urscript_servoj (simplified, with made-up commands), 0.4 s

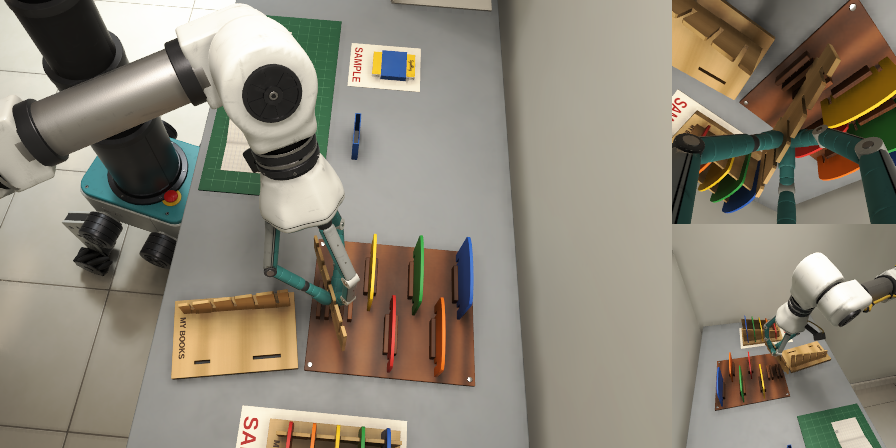R joints 27 38 -43 105 22 -94 10, 594 -323 104, 32 -25 -91, 84 52 15, 0, tips 0 -6 197, 5 4 198, -2 4 198. Torso joints 520. Base. Camera 649 -512 698, -13 42 -90, 94 33 2
servoj([0.4736, 0.6694, -0.7500, 1.8265, 0.3881, -1.6361, 0.1814])
rq_move(255)
set_thumb([0.000, -0.006, 0.197])
set_index([0.005, 0.004, 0.198])
set_middle([-0.002, 0.004, 0.198])
set_torso([0.520])
set_base([0.000, 0.000, 0.0000])

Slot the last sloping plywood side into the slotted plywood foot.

servoj([0.4226, 0.8539, -0.7366, 1.9739, 0.5161, -1.5098, -0.1120])
rq_move(147)
set_thumb([0.000, 0.032, 0.176])
set_index([-0.041, -0.024, 0.164])
set_middle([0.043, -0.026, 0.163])
